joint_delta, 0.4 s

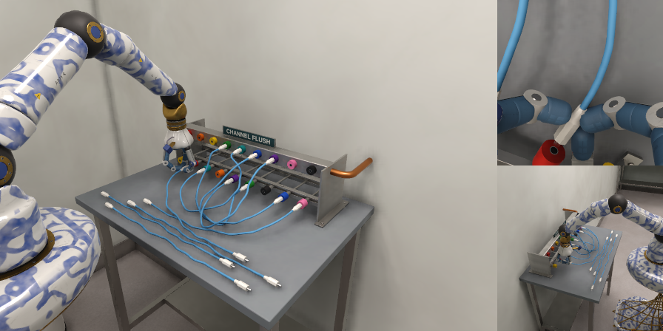R joints -24 52 -11 79 11 48 -80, 603 157 42, 4 0 -100, 1 100 0, 7, tips 0 -16 133, 6 5 131, -9 7 131. Torso joints 551. Base. Camera -45 -648 511, 71 58 -41, 63 -78 0

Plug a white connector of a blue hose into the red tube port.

R505510503476501516500493t500507496i496496497m504495497 B500500500
